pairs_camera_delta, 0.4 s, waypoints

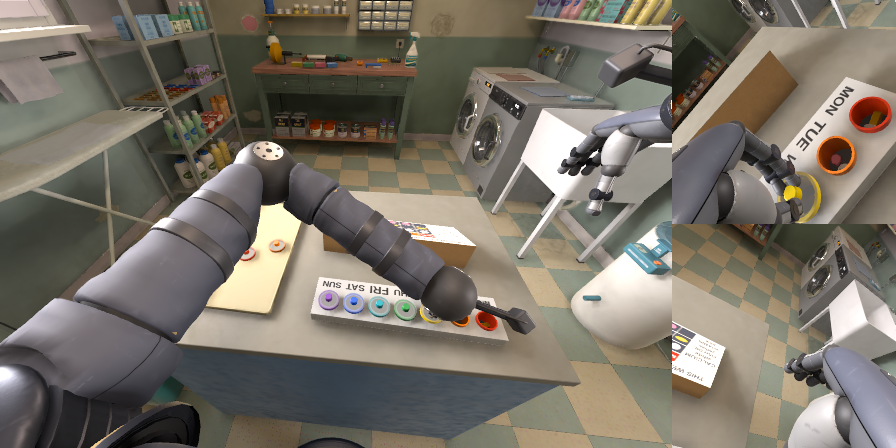R 385 -61 387, 0 74 67, 34 -63 70, 96, tips 15 -12 123, 21 106 124, 4 106 125, -13 107 122, -28 104 102. L 213 180 534, 0 74 67, -44 61 -66, 8, tips 15 -32 124, 23 -54 126, 6 -55 125, -10 -43 56, -22 -42 51. Base. Head 20 42. Camera 554, 0 -74 -67

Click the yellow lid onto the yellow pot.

R: position x=+0 y=+1 z=-1 | L: position x=+2 y=+3 z=+3 rotation rx=+0.0 ry=+0.0 rz=+0.1 grip=-8 thumb thumb_x=+0 thumb_y=-10 thumb_z=-3 index index_x=-2 index_y=+8 index_z=-3 middle middle_x=+0 middle_y=+3 middle_z=-1 ring ring_x=+0 ring_y=+0 ring_z=+0 little little_x=+1 little_y=+0 little_z=+0 | base forward=+0 left=+0 turn_left=+0.0
